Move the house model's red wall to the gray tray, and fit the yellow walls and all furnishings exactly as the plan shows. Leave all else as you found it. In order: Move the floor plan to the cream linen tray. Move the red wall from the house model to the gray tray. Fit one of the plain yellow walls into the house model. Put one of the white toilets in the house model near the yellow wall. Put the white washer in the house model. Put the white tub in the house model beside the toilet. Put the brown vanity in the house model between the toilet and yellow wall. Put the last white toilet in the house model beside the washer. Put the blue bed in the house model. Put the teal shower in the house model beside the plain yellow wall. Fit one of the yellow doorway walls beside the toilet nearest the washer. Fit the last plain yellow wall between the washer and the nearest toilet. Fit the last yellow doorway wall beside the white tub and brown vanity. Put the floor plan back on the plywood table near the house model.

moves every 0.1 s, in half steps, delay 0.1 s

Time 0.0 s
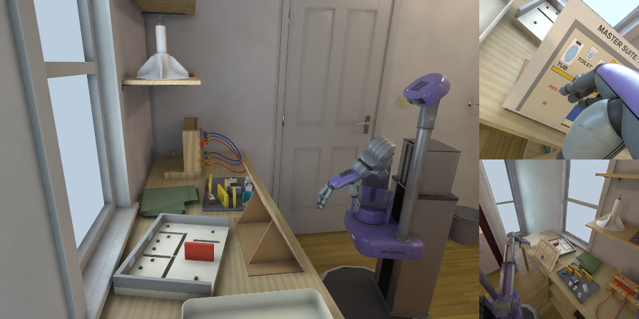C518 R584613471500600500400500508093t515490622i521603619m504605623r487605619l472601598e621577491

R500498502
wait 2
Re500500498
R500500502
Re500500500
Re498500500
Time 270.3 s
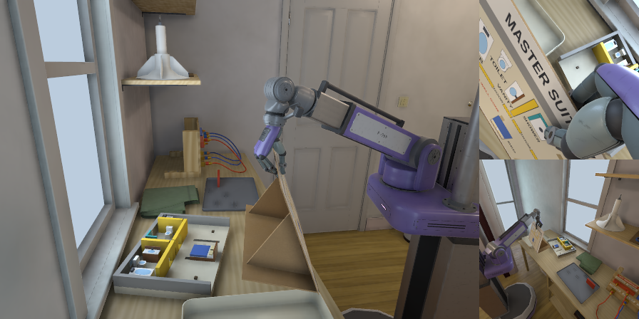C518 R531576457548587512420549464000t516541622i520558622m504551624r488551619l473555607e551528469

R495502596498492500500
R495502596498492500500
R495504596498492500500
R495506596500490500500
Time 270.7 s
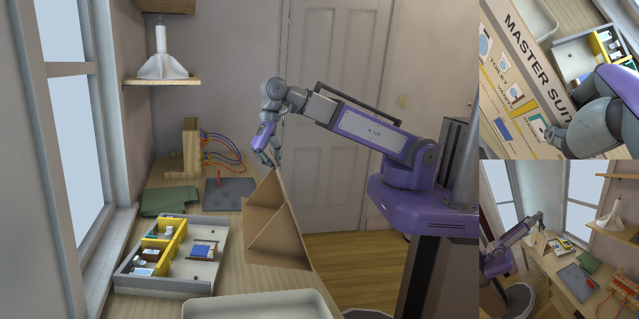C518 R530577474547587513422548460000t516541622i520558622m504551624r488551619l473555607e550529486

R497508596500492500500
R495510596498492500500t497511495r500499500
R495516594498492500500
R496524590498492500500
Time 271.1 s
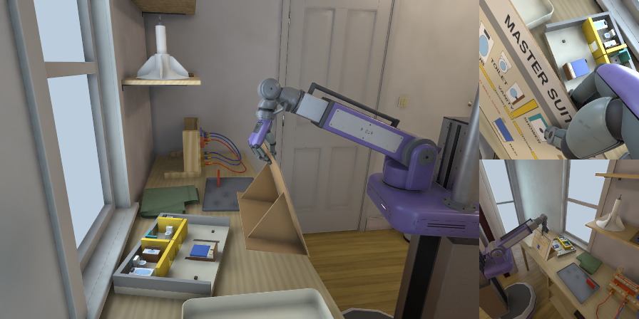C518 R529579493546588514425547454000t515541622i520558622m504551624r488550619l473555607e549531503

R497532582500494500500
R498532565500496500500
R499528547500496500500
R500516526
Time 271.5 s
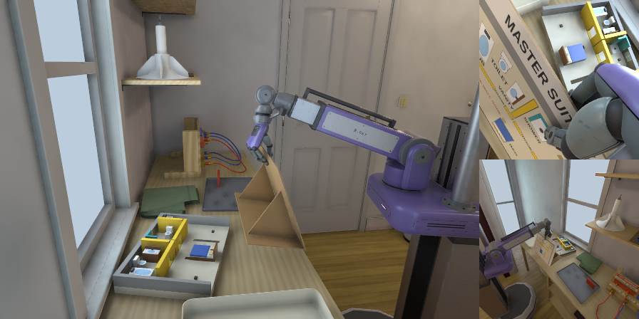C518 R528587508545588515426546451000t515541622i520558622m504551624r488550619l473555607e548537514

hold
Rt496511495
hold
hold
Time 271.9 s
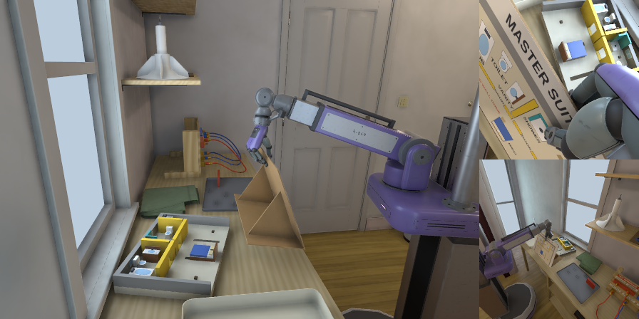C518 R528587508545588516426547451000t515541622i520558622m504551624r488550619l473555607e548538515

hold
R502526502
R504554501502500500500
R506570501504498499500
